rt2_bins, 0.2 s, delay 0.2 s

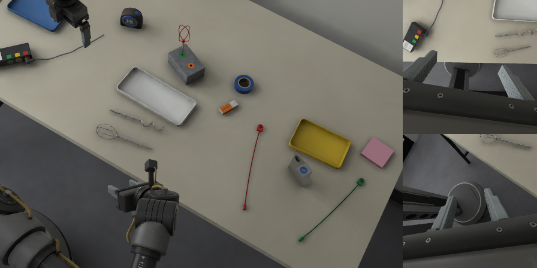R 351 -360 1013, 5 72 -69, 88 -36 -31, 50. L 537 21 1148, 0 0 -100, 0 -100 0, 110. Camera -27 -823 2407, 40 27 -88, 67 -74 8

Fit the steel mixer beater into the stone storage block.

0 142 156 119 104 120 155 139 128 128 128 128 128 128 0
